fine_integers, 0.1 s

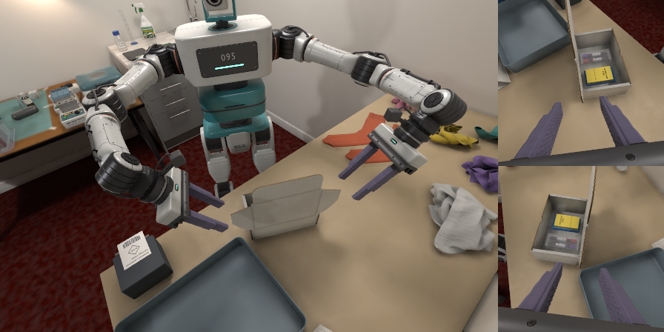R 610 -101 185, -3 59 -81, 100 4 0, 62. L 595 261 186, 2 -59 -81, -100 -4 0, 64. Base. Camera 935 -40 676, -70 6 -71, 17 98 -8
60981,-10138,18490,-18193,-18946,-5861,6242,59517,26086,18646,18998,-18282,6229,6379,0,0,0

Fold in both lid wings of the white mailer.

60920,-8137,15790,-18189,-18940,-5843,2643,59492,24077,15846,18935,-18292,6124,2579,23,-14,-3
